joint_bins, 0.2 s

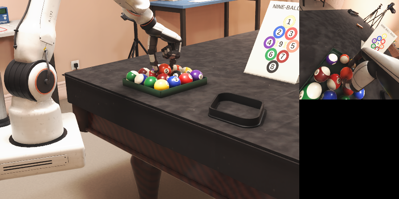R joints -41 18 103 -36 31 35, 570 405 77, -1 0 -100, 94 34 -1, 28, tips 22 33 176, 22 102 178, 9 62 100, -14 57 90, -30 56 81. Torso joints 405. Camera 96 -1301 534, 22 92 -32, 97 -25 -5

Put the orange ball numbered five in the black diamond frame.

129 124 126 132 134 119 24 127 130 128 128 126 127 128 128 126 128 128 127 128 128 127 128
